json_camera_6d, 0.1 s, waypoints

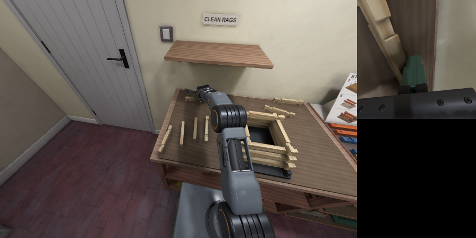R 154 -179 899, 2 -8 100, 2 -100 -8, 0. Base. Camera 1398, 0 -67 -74
{"arm": {"position": [0.154, -0.179, 0.899], "rotation": [-0.999, -0.024, 0.021, 0.022, -0.997, -0.080], "gripper": 0.000}, "base": [0.000, 0.000, 0.000]}

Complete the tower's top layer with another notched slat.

{"arm": {"position": [0.153, -0.170, 0.892], "rotation": [-0.999, -0.027, 0.019, 0.027, -0.999, -0.039], "gripper": 0.000}, "base": [0.000, 0.000, 0.000]}
